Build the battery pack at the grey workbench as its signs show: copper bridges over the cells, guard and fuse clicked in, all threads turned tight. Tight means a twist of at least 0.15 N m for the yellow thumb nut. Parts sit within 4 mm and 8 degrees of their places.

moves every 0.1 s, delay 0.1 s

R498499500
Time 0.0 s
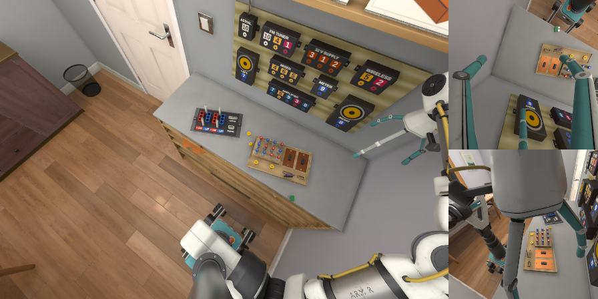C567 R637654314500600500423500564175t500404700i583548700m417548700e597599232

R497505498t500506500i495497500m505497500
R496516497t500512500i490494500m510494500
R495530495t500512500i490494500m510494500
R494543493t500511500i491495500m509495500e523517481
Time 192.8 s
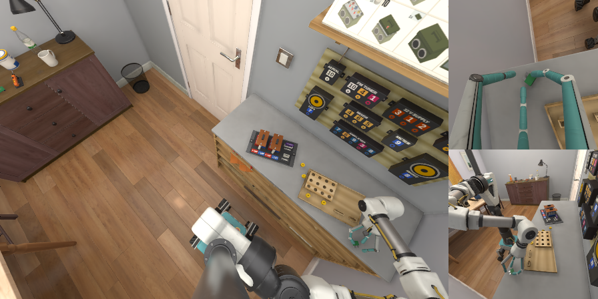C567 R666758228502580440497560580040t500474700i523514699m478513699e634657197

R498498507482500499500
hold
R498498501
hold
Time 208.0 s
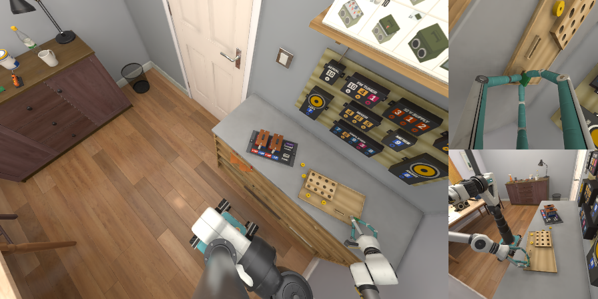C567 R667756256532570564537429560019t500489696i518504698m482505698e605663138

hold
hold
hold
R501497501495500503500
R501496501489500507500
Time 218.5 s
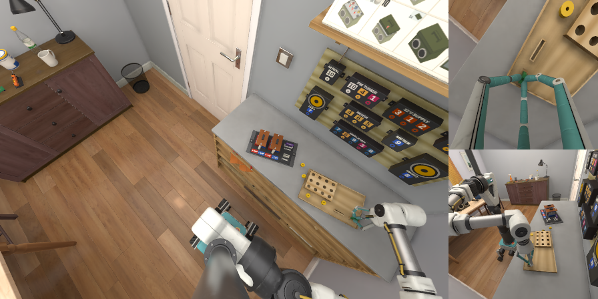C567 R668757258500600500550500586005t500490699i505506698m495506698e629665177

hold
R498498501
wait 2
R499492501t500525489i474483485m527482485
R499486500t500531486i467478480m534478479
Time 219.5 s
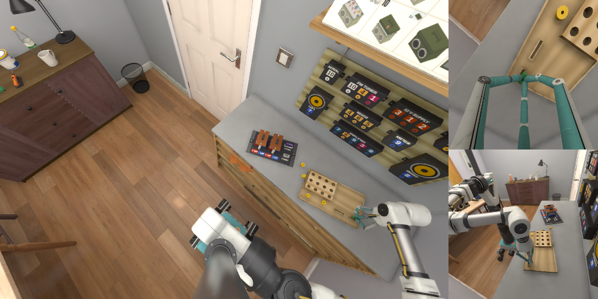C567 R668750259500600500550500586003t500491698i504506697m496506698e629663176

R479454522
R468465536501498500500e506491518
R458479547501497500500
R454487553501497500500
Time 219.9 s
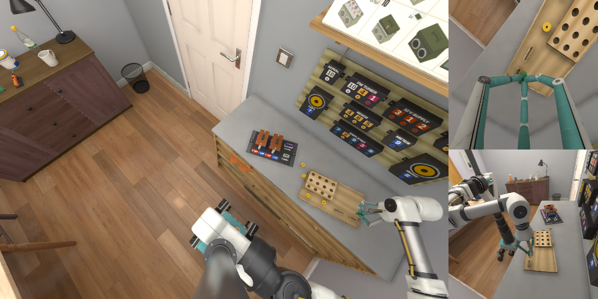C567 R663738264500600501550499587003t500491698i504506697m496506698e630661178

R452493554500497500500
R452495555501497500500
R451496555501497500500
R451497555501497500500e506500547
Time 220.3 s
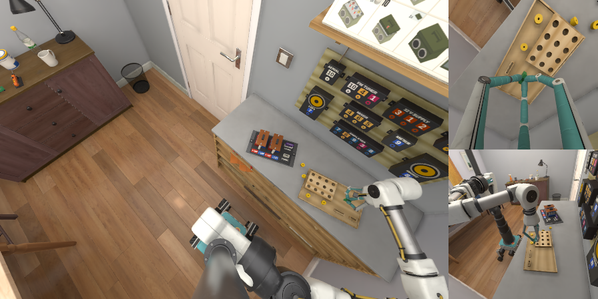C567 R650735281501600501547499588003t500491698i504506697m496506698e633661190

R451496556501497500500
R452496556502497500500
R451496555502497500500
R451496555502497500500
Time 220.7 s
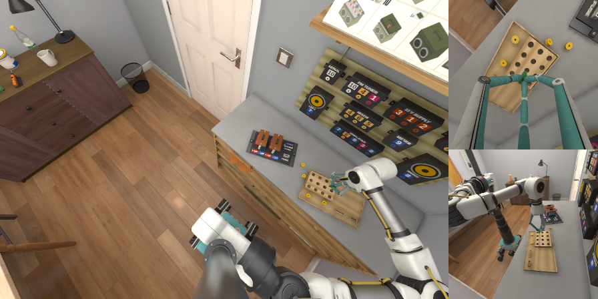C567 R635733298501600502544498590003t500491698i504506697m496506698e634660205

R451497555501497500500e494500556
R451497555501497500500i467476479m533475478e491499557
R451497555501497500500e488499558
R451497555502497500500e485501558
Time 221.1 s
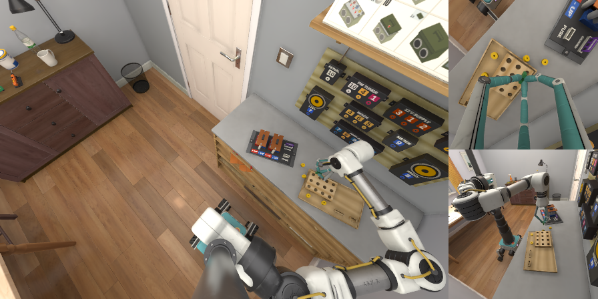C567 R620733316501600503541497591003t500491698i504506698m496506698e633660223

R452497555502497500500e482501559
R452497555502497500500
R452501555502497500500
R454508552502497500500
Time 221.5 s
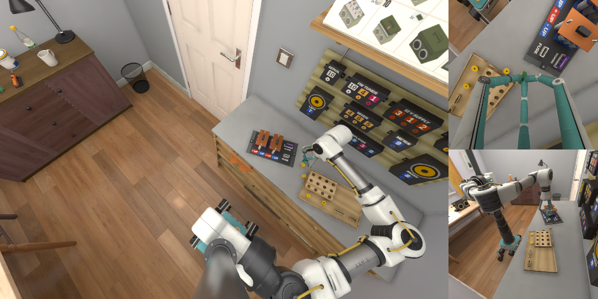C567 R604733335501600504537496593003t500491698i504506697m496506698e627661246

R463524541
R475539527501498499500e483520528
R486544514e490521514
R493540505
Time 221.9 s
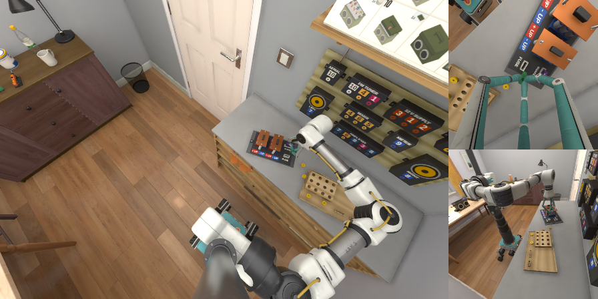C567 R594741347501600505535495594003t500491698i504506697m496506698e621666256

R497526501
R498514500500500500500
hold
hold
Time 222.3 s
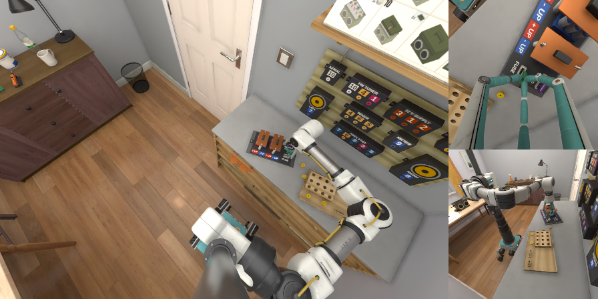C567 R593749348501600505535495594003t500491698i504506697m496506698e620669257

hold
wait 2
Ri468476479m532475478
R499500500499500501500
R499502500495500503500
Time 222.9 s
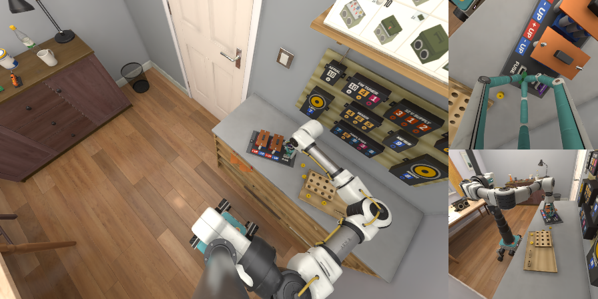C567 R593750348501600505535495594003t500490698i504505697m496505698e620669257

R499504500494500504500
R499506500
R499507500497500501500
R498507499
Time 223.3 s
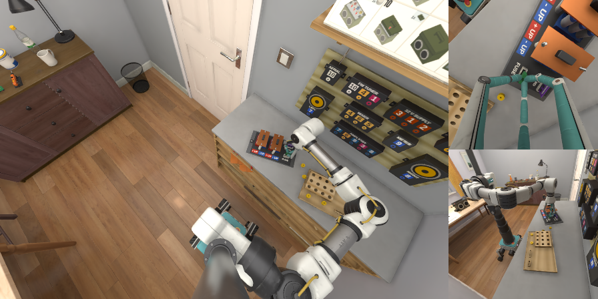C567 R593751348497600500535501594003t500490698i504505697m496505698e618670259

R498506499
R499505500
hold
hold
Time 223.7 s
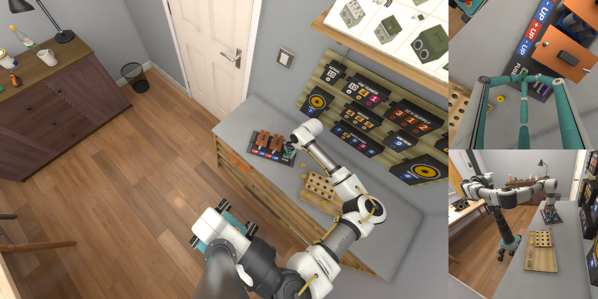C567 R593753348498600499535502594002t500490698i504505697m496505697e618671260

Ri469475480m531474479
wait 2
R498504499
R498505499
R498507499
R498509499
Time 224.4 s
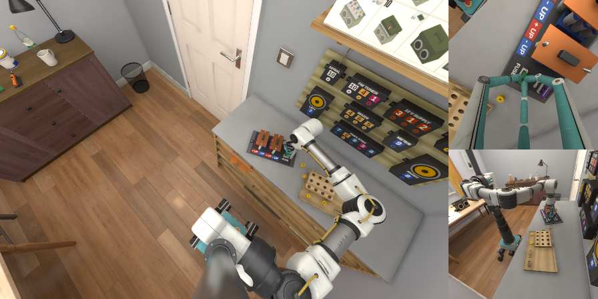C567 R593753348498600499535502594002t500490698i504505697m496505697e618671260

R498508499
R498509499
R499511499
R499512499
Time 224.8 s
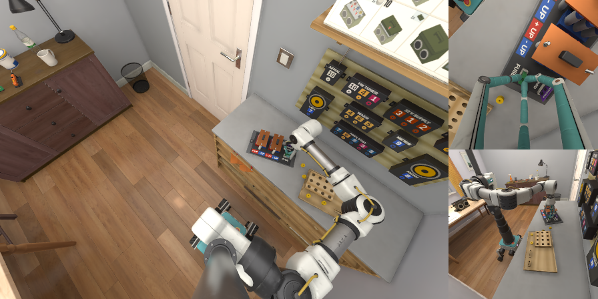C567 R593755349498600500535501594002t500490698i504505697m496505697e618672261

R499512499
Ri467478480m533478480
R499506499
R498503499
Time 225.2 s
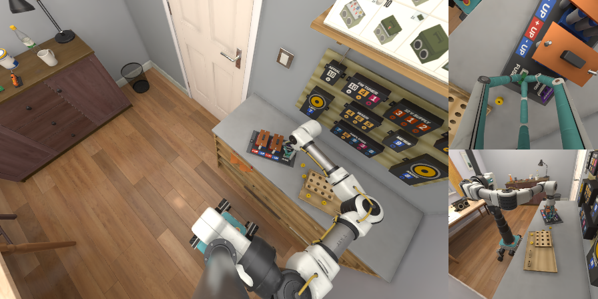C567 R593756349498600499535501594002t500490698i504505697m496505697e618673261

R499500499m533477479
R499497499
hold
hold
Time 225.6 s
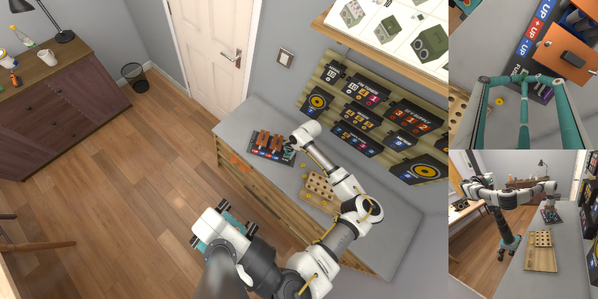C567 R593756348497600499535502594002t500491698i504506697m497506697e618673260

hold
hold
hold
hold
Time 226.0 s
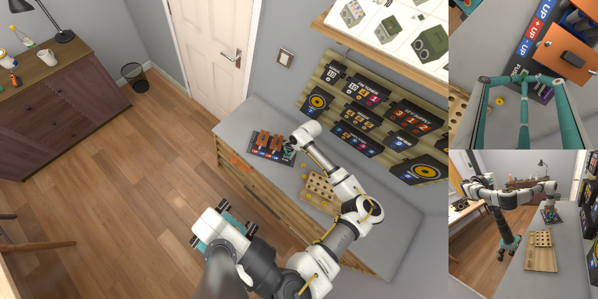C567 R593756348497600499535502594003t500491698i504506697m497506697e618673260

hold
R499498499t500516494i483488491m518488491
Rt500501500i500500501m500500501
Rt500499500i501500500m499500500
Rt500499500i501500500m499500500
Rt500498499i501500499m499500499
Rt500498499i502500499m498500499
Rm497500499
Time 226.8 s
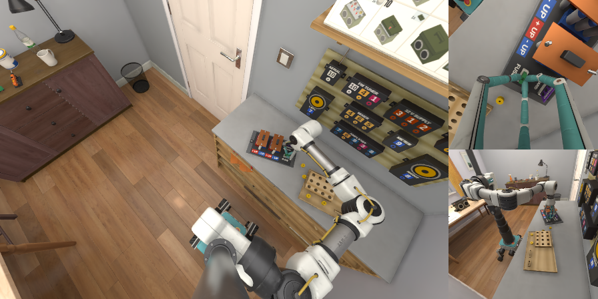C567 R593755348497600499535502594009t500487698i506508698m495508698e618673259

Ri502500500
R498491499t500501500m498500500
R498479499
R498467500500499500500t500493501i511503501m489504501e502482501
R498462500500498500500t500491502m489503502
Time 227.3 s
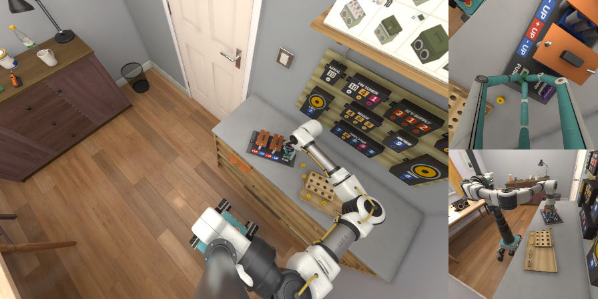C567 R593754347497600499535502594011t500487698i508508698m492508697e618672259

R500464499500490500500i508503501
R502470498501476500500t500497501i503501501
R506477495501462500500
R510483493501454499500
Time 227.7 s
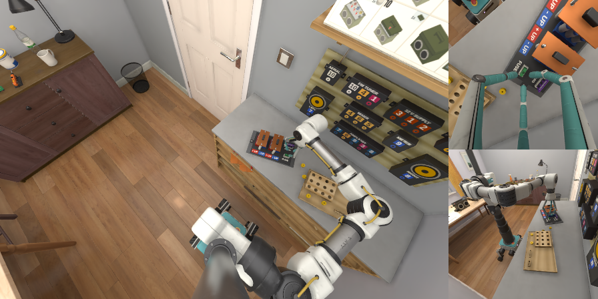C567 R593742347497600499521501598031t500478700i519512699m481511699e620665259

R514488491501451499500e507492490
R516492489501450500500m499500500e508495488
R517496488501449500500e508497488
R517498488501449500500e508498487
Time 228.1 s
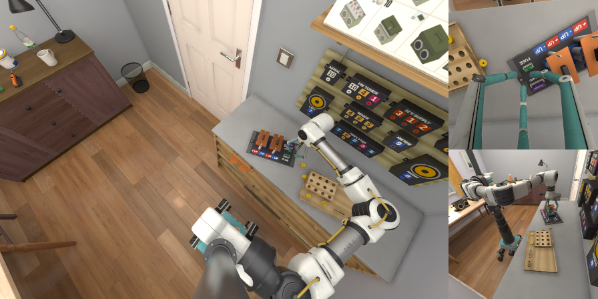C567 R598738345498600500469500595032t500478700i519512699m481511699e622663255

R518499489501449500500e508498486
R518500489501449499500
R518502488501449499500
R517502488501449499500
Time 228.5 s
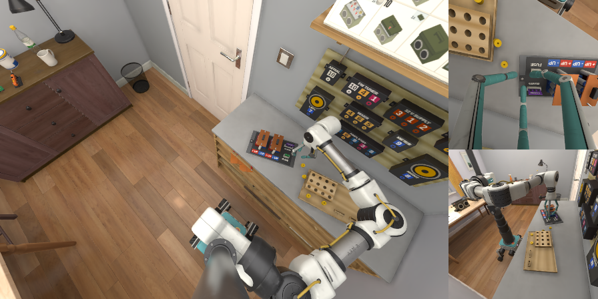C567 R604738341498600500424499564032t500478700i519512699m480511699e624662250

R517503488500449499500
R517504489500449499500e506500487
R516506489500449499500e505500489
R516507489500449499500
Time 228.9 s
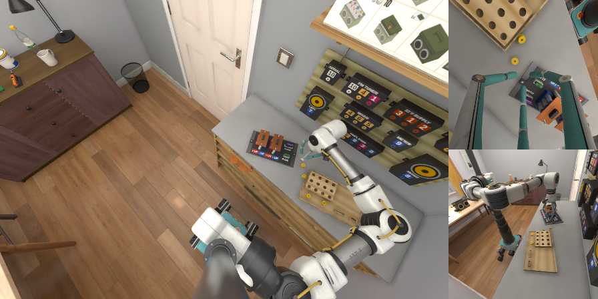C567 R610740337499600500401499515032t500478700i519512699m480511699e626663246

R515509490500449499500
R513512491500449499500
R511515493500452500500
R506519495500459500500
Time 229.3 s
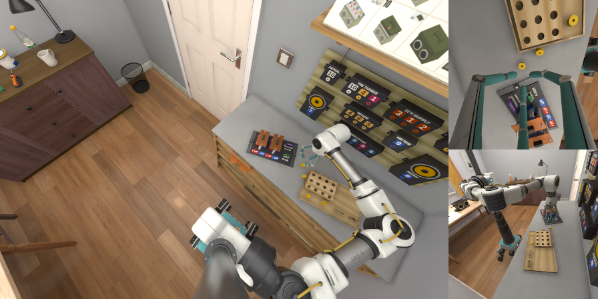C567 R615743335500600500408500461032t500478700i519512699m480511699e628665243

R503523497500469500500
R501528498e499512500
R500525499e499510500
R498517500
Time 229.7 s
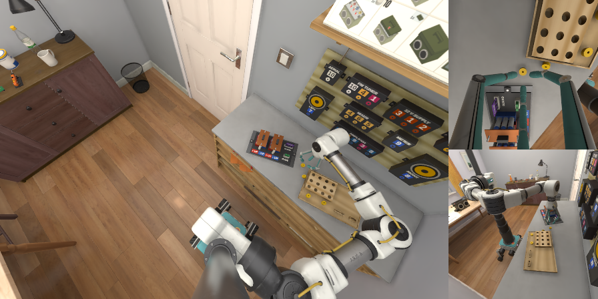C567 R616750334500600499425500434032t500478700i519512699m480511699e627667243

hold
R498502500
hold
hold
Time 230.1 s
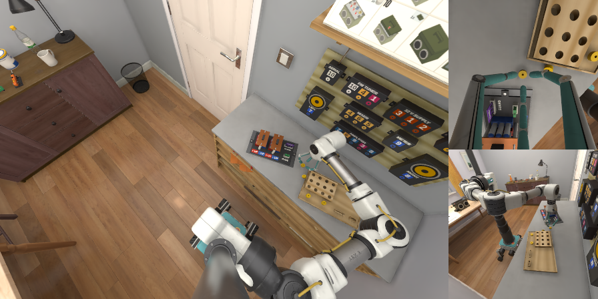C567 R616754334500600500426500432032t500478700i519512699m480511699e627669243

hold
hold
hold
R499499501
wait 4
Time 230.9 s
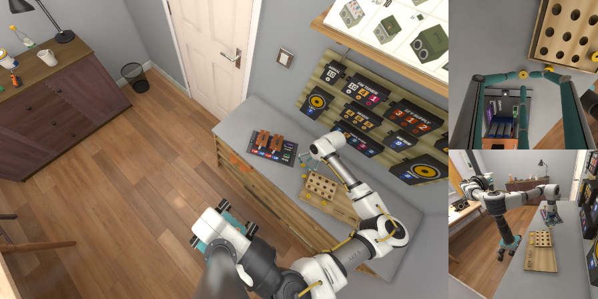C567 R616755334500600500426500433032t500478700i519512699m480511699e627669243

R498509500
R498519500
R498525500
R499524500
R499516500
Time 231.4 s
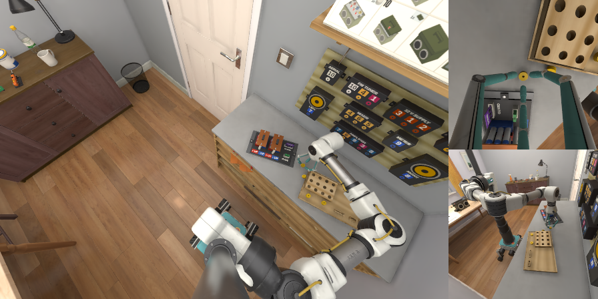C567 R616760334500600499426500432032t500478700i519512699m480511699e626672244

hold
R499503499
Rt500503500i498498500m502499500
Rt500506500i496497500m504498500
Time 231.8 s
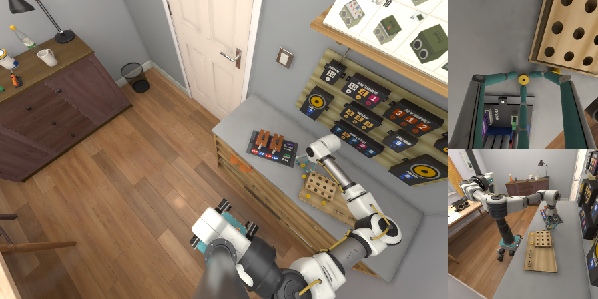C567 R616763334500600500426500432032t500478700i519512699m480511699e626674244

hold
Rt500506500i496498500m504498500
Rt500506500i496498500m504498500
Rt500501500i499500500m504498500
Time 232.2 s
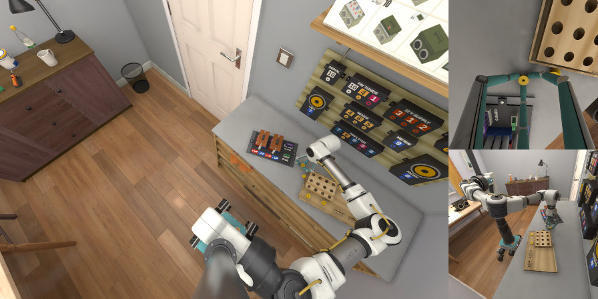C567 R616764334500600500426500432022t500484700i516509700m484509699e626674244

Rt500504498i495496498m504497498
Rt500508497i490493496m509494496
Rt500512495i485491494m513492494
Rt500511496m513492495
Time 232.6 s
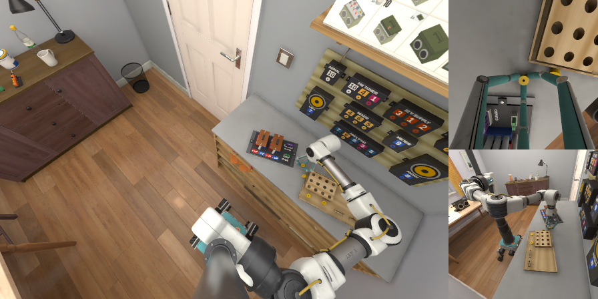C567 R616764334500600500426500432019t500486699i514509699m486509699e626674244

hold
Ri487491495
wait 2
R499493500
R499486500
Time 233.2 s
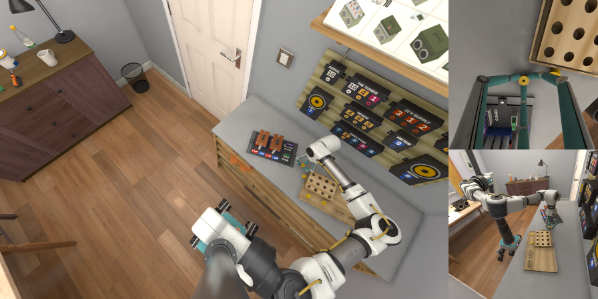C567 R616764334500600500426500432018t500486699i514509699m486509699e626673244

R499477500
R498468500
R498455500e504478497
R496444501500498500500e504472497
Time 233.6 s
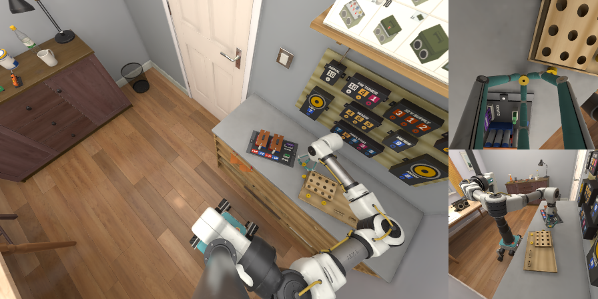C567 R616757334500600500426500433018t500486699i514509699m486509699e627670243

R483442506500489500500e500471505
R468447512500478500500
R450461520500469499500
R439475526500464499500m512491496
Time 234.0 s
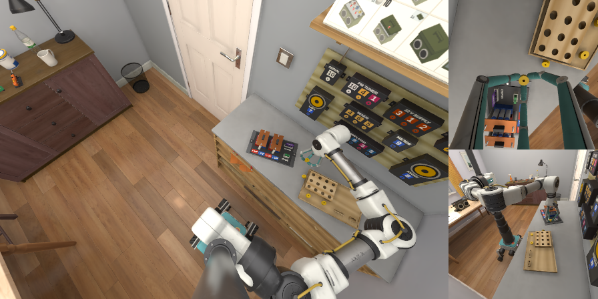C567 R613741336500600500433500426018t500486699i514509699m486509699e627662245

R433486528499463499500
R430491529500462499500e475495543
R429492529500462499500e472495544
R429493529500462499500e470496542
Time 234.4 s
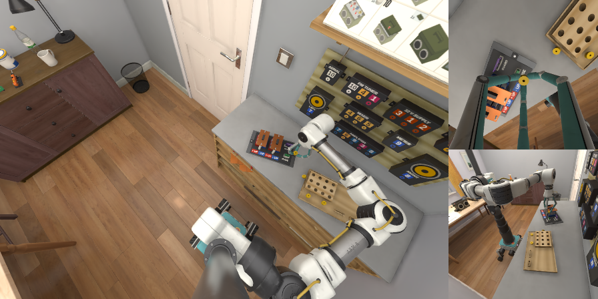C567 R591735345501600500471500404018t500486699i514509699m486509699e619659260

R429494529500462499500e466497543
R429495529500462499500e463498543
R431498529500463499500e460500542
R434503527500464500500e460503539
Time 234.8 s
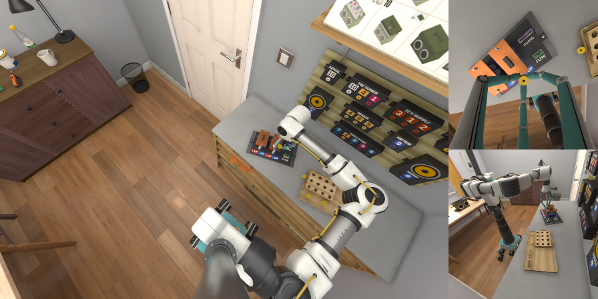C567 R569733354502600500513500401018t500486699i514509699m486509699e608658274

R447511522500469500500
R462516515500475500500
R478514508
R489508503501492500500
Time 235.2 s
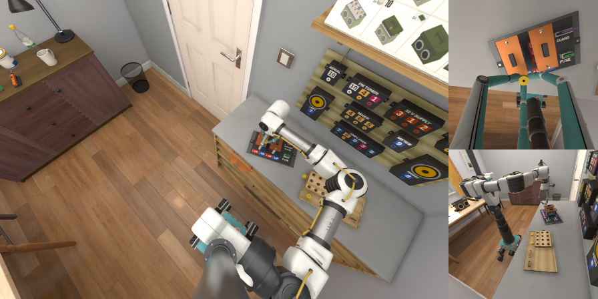C567 R554737361502600500544499410018t500486699i514509699m486509699e599660281

hold
hold
hold
R499502501499500500500
